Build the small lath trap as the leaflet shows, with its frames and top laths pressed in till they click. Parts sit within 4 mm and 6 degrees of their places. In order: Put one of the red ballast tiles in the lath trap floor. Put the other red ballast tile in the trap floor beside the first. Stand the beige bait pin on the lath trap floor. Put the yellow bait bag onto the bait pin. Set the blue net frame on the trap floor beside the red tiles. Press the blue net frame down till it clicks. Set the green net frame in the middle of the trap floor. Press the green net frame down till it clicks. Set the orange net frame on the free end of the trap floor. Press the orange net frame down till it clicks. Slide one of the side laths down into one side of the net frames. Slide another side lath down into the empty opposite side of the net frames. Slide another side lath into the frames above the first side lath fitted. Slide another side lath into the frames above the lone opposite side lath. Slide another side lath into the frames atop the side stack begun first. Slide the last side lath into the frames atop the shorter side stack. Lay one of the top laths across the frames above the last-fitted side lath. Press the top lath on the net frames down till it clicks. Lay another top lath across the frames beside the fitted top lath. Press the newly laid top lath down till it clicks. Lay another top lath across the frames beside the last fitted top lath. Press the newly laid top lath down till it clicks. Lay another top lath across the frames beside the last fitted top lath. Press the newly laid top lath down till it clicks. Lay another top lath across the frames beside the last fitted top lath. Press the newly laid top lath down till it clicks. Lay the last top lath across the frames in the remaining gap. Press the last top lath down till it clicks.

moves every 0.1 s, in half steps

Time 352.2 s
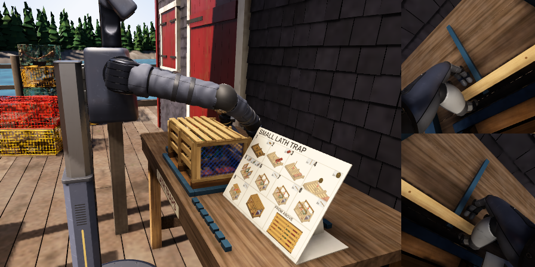C515 R565623558474596491590528533040t515520624i524574625m507574625r490540566l479539559e519534491 L541623623474596490410472468040t515481624i523426625m506426626r490460566l478461560e465534649

R502532501 L502530501
R508516503502500494500 L508516503502500494500
R515502505503500491500 L515502505504500489500
R523494508504500487500 L523496508506500487500e504494495
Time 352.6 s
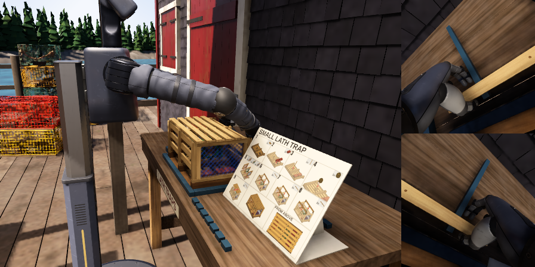C515 R568626559479597492591523533040t515520624i524574625m507574625r490540566l479539559e518537493 L544626623479597492408477467040t515481624i523426625m506426626r490460566l478461560e465537648

R528494511506500483500 L528494510508500484500e506494494
R530496512506500481500 L532494513506500481500e503498497
R530496512508500482500 L530496512506500483500
R524496510507500485500 L525496508505500485500
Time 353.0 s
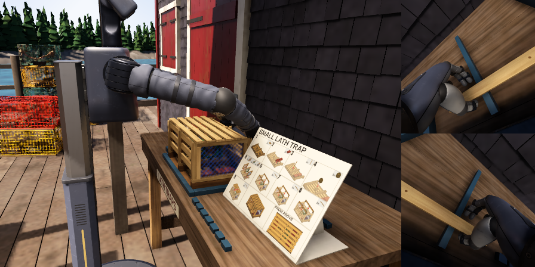C515 R575625562492600497594509534040t515520624i524574625m507574625r490540566l479539559e518537493 L551625626491600497406491466041t515481624i523426625m506426626r490460566l478461560e466537647

R517496506503500491500 L518496504504500489500
R508498503502500494500
L502500501
hold
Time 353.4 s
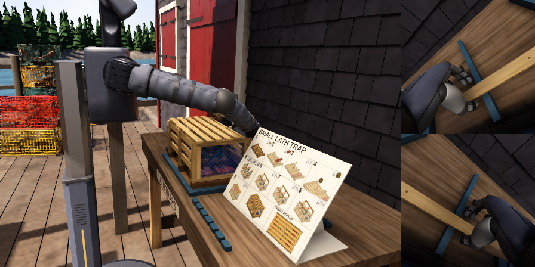C515 R576624562495600498594505534040t515520624i524574625m507574625r490540566l479539559e518537494 L553625627495600498406495466040t515481624i523426625m506426626r490460566l478461560e466537647

Rt500504500i500497500m500496500 Lt500495500i500503501m500505500
Rt500505500i500496500m500495500 Li500504501
Rm500495500 Lt500495500i500504500m500506500
Rt500504500i500496500m500495500 Lt500495500i500507500m500506500
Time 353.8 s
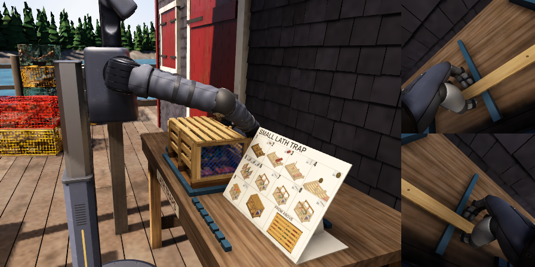C515 R576624562495600498594505534031t515524624i524570625m507569625r490540566l479539559e518537494 L553625627495600498406495466030t515476624i523430626m506431626r490460566l478461560e466537646

Rt500503500i500496500m500495500 Lt500496500i500506500m500505500
Rt500503500m500495500 Lt500496500i500506500m500506500
Rt500503500i500496500m500495500 Lt500500499i500507500m500503500
Rt500499500i500496500m499500500 Lt500498499i500502499m500501499
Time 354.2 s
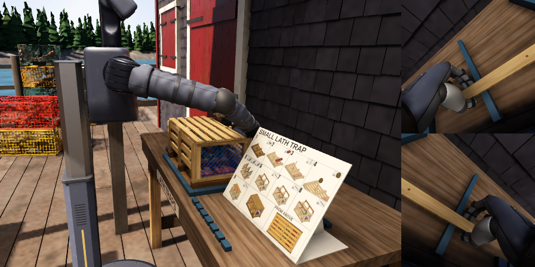C515 R576624562495600498594505534024t515526624i524566625m507564626r490540566l479539559e518537494 L553625627495600498406495466024t515475624i524437626m506436626r490460566l478461560e466537647

Lt501490498i500504499m500504498r500500499l501500499
Ri500496500m500501499 Lt502481495i499506497m500506497r500500497l501500497
Rt501506499i500499500m500497499 Lt502478494i499509497m500509497
Rt501514497i499497499m500493498r500500498l500500498 Li498510497m500509496r500500497l501500497
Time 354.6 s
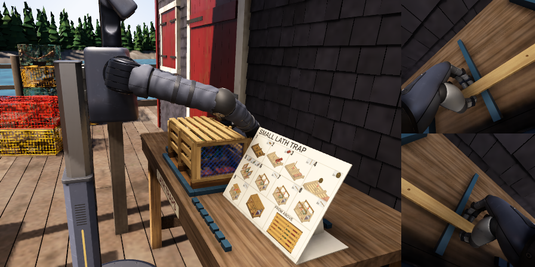C515 R576624562495600498594505534023t515526624i524564625m506564625r490540566l479539559e518537494 L553625627495600498406495466021t515472624i524436625m506436625r490460564l479461557e466537647

Rt502520495i499493498m500490497r500500497 Lm499510496r500500497l501500497
Rt502520494i499491497l501500497 Lr500500497
Rm500490496r500500497 Lr500500497l500500498
Ri499491497m499489496r500500497l501501498 Lr500500497l500500498
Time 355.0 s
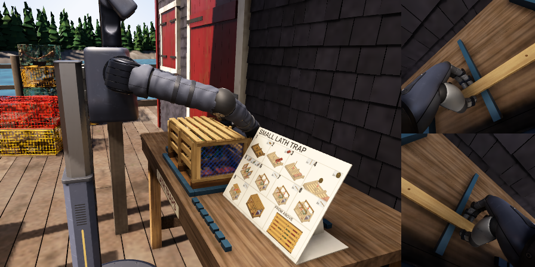C515 R576624562495600498594505534021t515528624i524564625m507564625r490540562l479539556e518537494 L553625627495600498406494466021t515472624i523436626m506436625r491460560l479461554e466537647

Rr500500497l500500498
Rr500500497l500500498
Lr499499498l500499499
R500496500r500501497l500501498 L500494500
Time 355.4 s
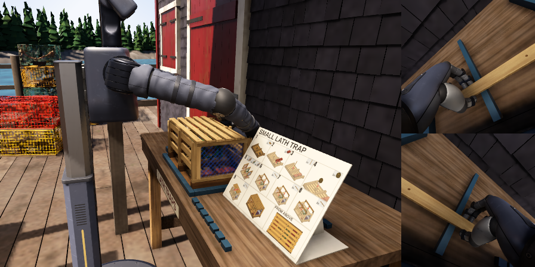C515 R576624562495600498594505534021t515527624i524563625m506563625r491540559l479540554e518537494 L553625627495600498406494466021t515472624i523436626m506436625r490460558l479460552e466537647

R500474500 L500474500
R500450500e509464486 L500450500r500498499l500499499
R500434500r499501499l500501498 L498434499
R494428498 L494428498
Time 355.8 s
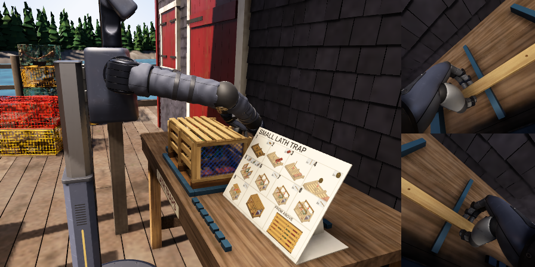C515 R576613562495600498594505534021t515527624i524563625m506563625r490541557l478541552e519531491 L553613627495600498406495466021t515472624i523436626m506436625r490458556l478459551e465532650

R485418493 L485420495e490448524
R474412489r500502499 L473414491r500499499l500499500
R461414485 L460414487
R449418481e499446453 L449418483
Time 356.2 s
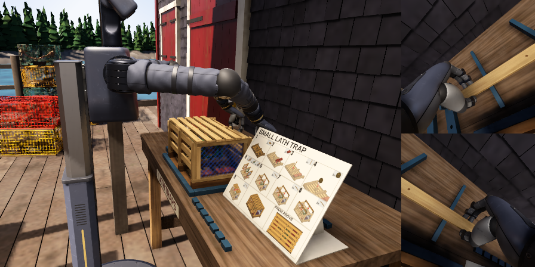C515 R569595560496600499594505534021t515527624i524563625m506563625r490543556l478541551e520521482 L546595624495600498406495466021t515472624i523436626m506436625r490457556l478458551e460521657

R447418482 L445420481
R445420481 L445422481
R448426480 L447426482e466456525
R449432481e488458466 L449430481e473456516
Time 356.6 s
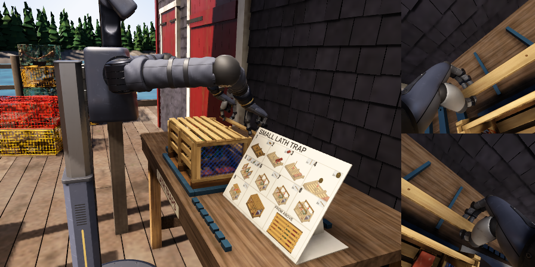C515 R558578556496600499594504534021t515527624i524563625m506563625r490543556l478541551e518510472 L534578620495600498406495466021t515472624i523436626m506436625r490457556l478458551e453511663

R446454480e489466471 L448452480e471470518
R446476480 L446476480e476484515
R451494481 L451494481
R461500485 L461500485
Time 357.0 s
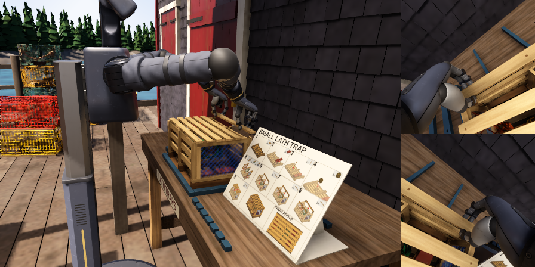C515 R546573552496600499594505534021t515527624i524563625m506563625r490543556l478541551e516506466 L523573616495600498406495466021t515472624i523436626m506436625r490457556l478458551e448507666

R472504489 L472504489
R482504492 L482504492
R489502494 L491502497
R496500499
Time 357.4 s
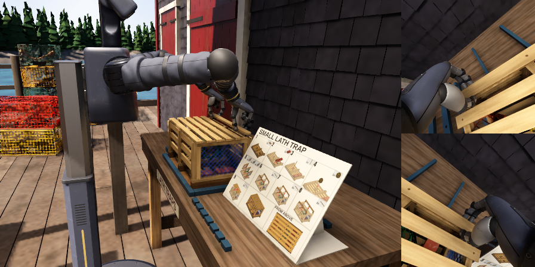C515 R543574550495600499594505534021t515527624i524563625m506563625r490543556l478541551e515506463 L520574614495600498406495466021t515472624i523436626m506436625r490457556l478458551e446507667

hold
hold
R500502500 L498500499
L498502499501500498500
R499502497501500496500 L498504499501500496500
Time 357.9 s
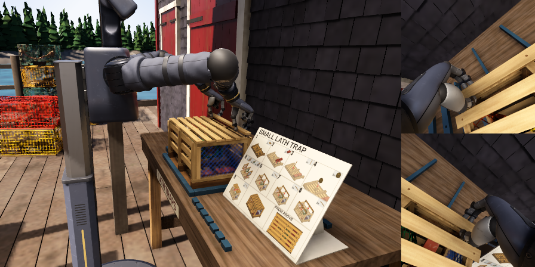C515 R543574550496600499594505534021t515527624i524563625m506563625r490543556l478541551e515506463 L520574615496600499406495466021t515472624i523436626m506436625r490457556l478458551e446508667

R499502497 L498504499501498496500
R498504499501500496500 L498502499501498496500
L498502499
R500506500 L498506499501500498500
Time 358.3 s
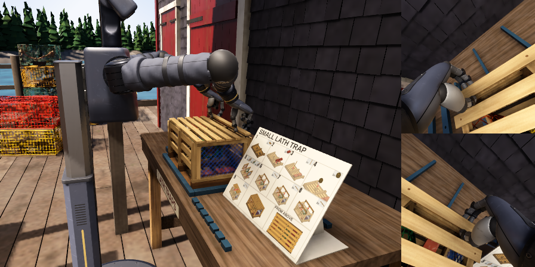C515 R543575550498600499594502535021t515527624i524563625m506563625r490543556l478541551e515507463 L519575614498600499406498466021t515472624i523436626m506436625r490457556l478458551e446508667

R500508500 L500508500
R500510500t501519494m500489495 L500510500
R500508500 L500508500
L500506500
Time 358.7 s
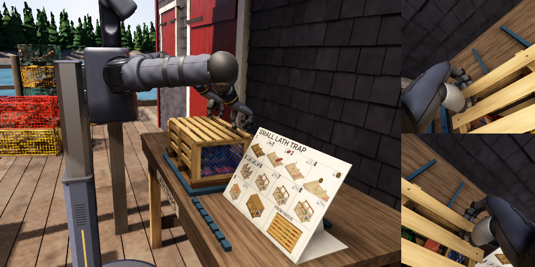C515 R543577550498600499594502535021t515527624i524563625m507563625r490543556l478541551e515508463 L519577614498600499406498466021t515472624i523436626m506436625r490457556l478458551e446509668

R500502500 L500502500
hold
hold
R500504500t501518495m499490496 L500502500t501482495m500509497
R500506500t500513497i499494498m499493497 L500506500t501487497i499508498m500507498
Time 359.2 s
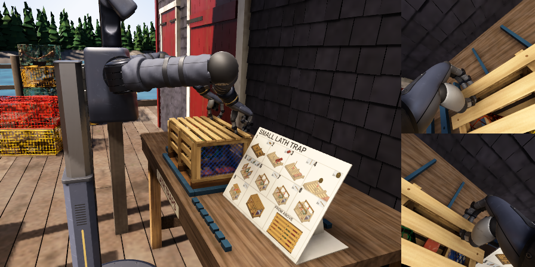C515 R543577550498600499594502535021t515527624i524563625m507563625r490543556l478541551e515508463 L519577614498600499406498466021t515472624i523436626m506436625r490457556l478458551e446510667

R500504500t500505499i500498499m500497499 L500506500t500495499i500503499m500502499
Rt500499500i500501500m500501500 Lt500501500i500499500m500499500
Rt500498500i500502500m500502500 Lt500502500i500498500m500498500
R498500499t500498500i500503500m500503500 Lt500503500i500497500m500497500
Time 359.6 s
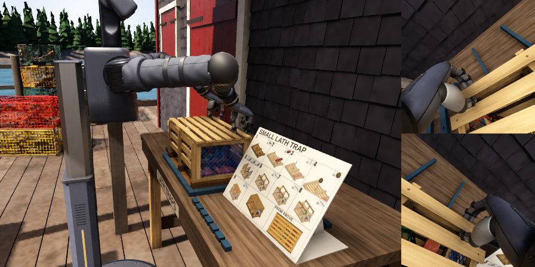C515 R543578550498600499594502534024t515525624i524564625m507564625r490543556l478541551e515509463 L520578614498600499406498466024t515473624i524435626m506434626r490457556l478458551e447510667

Rt500498500 Lt500503500i500497500
Lt500503500
Rt500497500 Lt500504500
R498498499 L498498499t500504500
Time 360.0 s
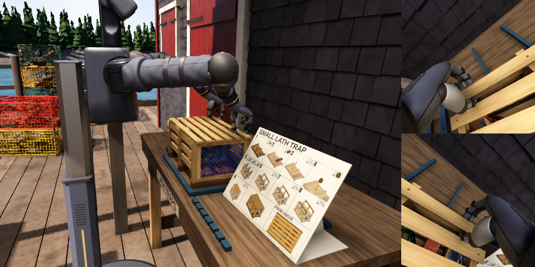C515 R543578550498600499594502535026t515525624i524567625m507566625r490543556l478541551e515509463 L520578614498600499406498466027t515474624i524432626m506432626r490457556l478458551e447510667

R498486499t500496500 L498486499t500505500
R498474499t500498500i499498500m500496500r500497510l501498509 L498474499t500503501i500506500m500505500r500502510l501503509
R496474499501500496500i499497500m500495500e497486497 L496476499501500498500m500506500
R496486501e498488499 L496484501501500496500i500507499m500506499
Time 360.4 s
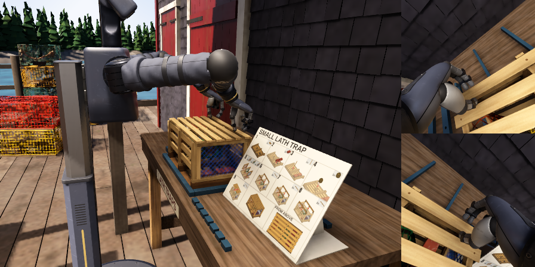C515 R543573550500600500594501534025t515523624i523564625m507562625r490540565l479539559e515507462 L519574614499600500406499466025t515477625i524437626m506437626r490460565l479461559e446509668

R497494501501500498500i500497500m500495500 Li500507500m500506500e498490499
R499500502i500497500m500495500 Li500506500m500505500
R500508500m500495500 L500508500i500505500m500505500
R501516498t500500501i500497501m500495500 L498516499i500507500m500506500
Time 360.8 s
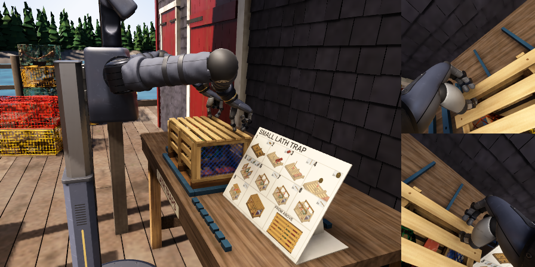C515 R542574550500600500594500534021t515523624i523561625m507557625r490540566l479539560e515506463 L519575615500600500406500466019t515477625i524444626m506443626r490459566l479461560e445508668

R500518500i500497500m500495500 L498518499i500506500m500505500
R498516499i500496500m500495500 L498520499m500505500
R496516499i500495500 Lt501491499i499503499m500502499l500500499
L497520497t501486498i499505498m500504498r500500498l500500498
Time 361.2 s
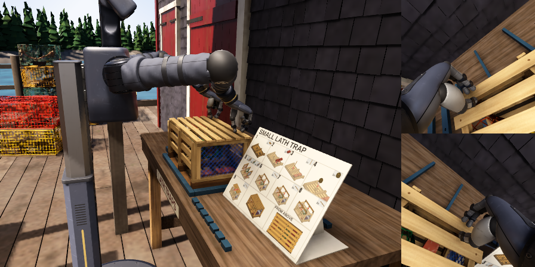C515 R543575550501600500594499535016t515523625i523557626m507552624r490540566l479539560e515507463 L520575615502600500406501465009t515473624i523449626m506449625r490459566l479461560e446509668

Ri500495500 Lt501482496i498508497m500506497r500500497l501500497
Rt500506499i500499499m499501500 Lt501486496m500506497
Rt501511498i500497498m499499499r500500499l500500499 L492518497m500505498r500500497l501499497
Rt501514497i499495498m499497499r500500497l500500497 Lt500494498r500500497
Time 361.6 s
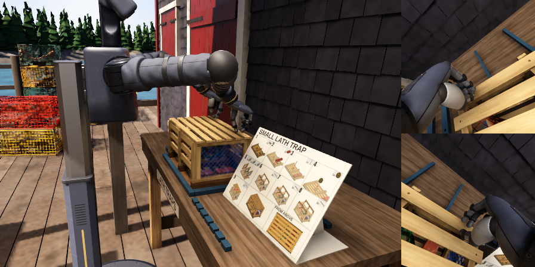C515 R543575550501600501594499534008t515530624i524556625m506551624r490540565l479539559e515507463 L520575615502600500406502465000t516461622i523450625m506453623r490459562l479461556e446509668

Rt501514496i499493497m500495498 Ll500500498
R494514498r500500497l501500497 Lt500494498r500500497l500500498
R496510499t501509497i499493497m500499499 L492514497t500495499i499505498m499502499r500500498
R496502499t500506499i499497499m500506502r500500501l500500501 L492506497t500499500i500499499m500496500r500500501l500500501
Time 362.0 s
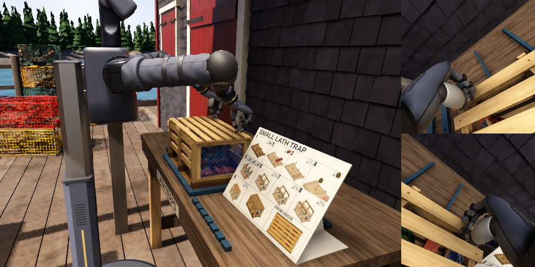C515 R543575550501600501594499534005t516533623i524558625m506547622r490540562l479539556e515507463 L520575615501600500406501465000t516460622i523450625m506453623r491459559l479460554e446509668

R496490494t499497501i500506500m500517503r500500502 L491492501t499506502i501491500m501488502l500501503
R494478487t499484502i500516500m500526503r500501503 L489470509t499517502i502478501m500481501r500500506l500500505
R489468469500500500500t499474502i499526500m500527502r500500502l500500502 L480454527t499525502i501476501m500474502l500500504
R481464439501500498500t500475500i499526500m500526500r500500502 L465456554500502500500t500528501i499475500m499472501r499500504
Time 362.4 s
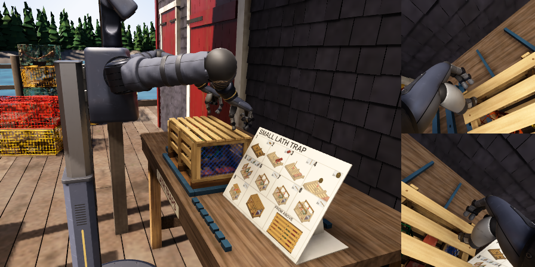C515 R541570545500600500594500534046t515516625i524578626m506577626r490540565l479539558e513506459 L516569619500600500406500466036t515479624i525428626m507429625r491460565l479461559e441506670

R477464418e456486418 L452464573t500521500i499480499m500477500e412488536
R474466413501502498500l500500501e445490412 L448470578r500500501e404494535
R483466414t500497500e440500414 L450472578500502500500e401506530
R500466413e436506419 L452470579i500498500e402508522
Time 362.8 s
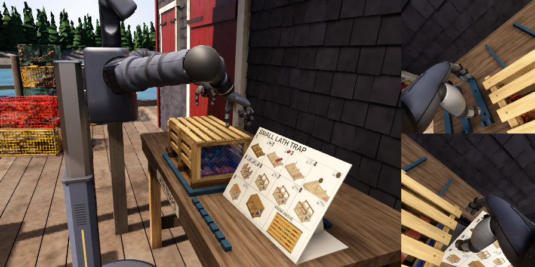C515 R537563526502600501594498533070t515504624i523590625m506589625r490540566l478539560e501504440 L506562637500600500406500467070t515496624i524411625m507411625r490460566l479461559e421506678

R517466413499502502500 L453470577501502498500
R529466415 L453472577
R530468424499502502500 L455474569
R525476439497502501500 L464480556500502500500
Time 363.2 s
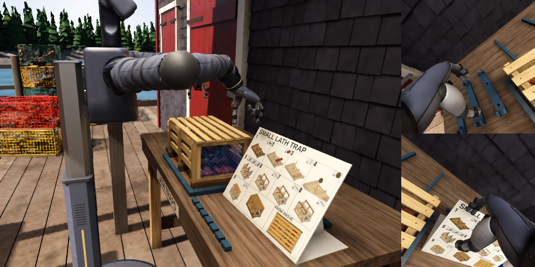C515 R542555508501600501595499532070t515504624i523590625m506589625r490540566l478539560e488507426 L496555652501600500405501468071t515496624i524411625m507411625r490460566l479461559e400509680

R519484458497502501500 L476486538
R511492480 L491494520
hold
hold
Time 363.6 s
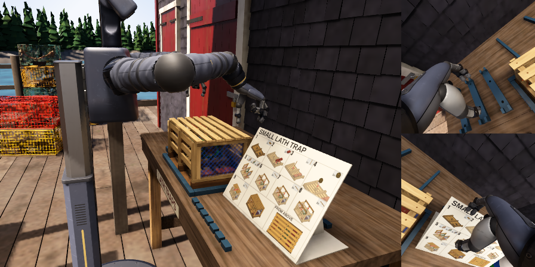C515 R544554504500600500595500532070t515504624i523590625m506589625r490540566l478539560e485508424 L494554656501600500405501469071t515496624i524411625m507411625r490460566l479461559e395511680

L501500498
hold
hold
hold
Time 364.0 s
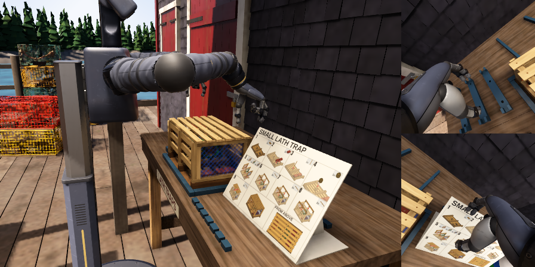C515 R544554504500600500595500531070t515504624i523590625m506589625r490540566l478539560e485508424 L493554656501600500405501468071t515496624i524411625m507411625r490460566l479461559e395511680

hold
hold
hold
hold
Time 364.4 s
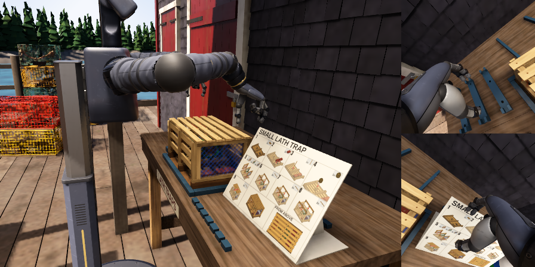C515 R544554504500600500595500531070t515504624i523590625m506589625r490540566l478539560e485508424 L494554656501600500405501468071t515496624i524411625m507411625r490460566l479461559e395511680

hold
hold
hold
hold
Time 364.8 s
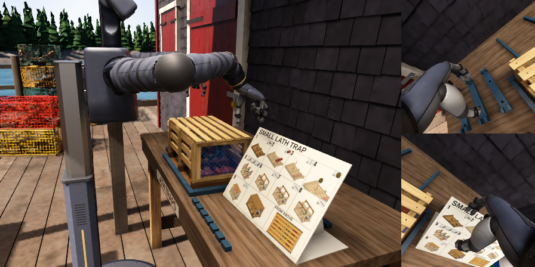C515 R544554504500600500595500531070t515504624i523590625m506589625r490540566l478539560e485508424 L494554656501600500405501469071t515496624i524411625m507411625r490460566l479461559e395511680

done
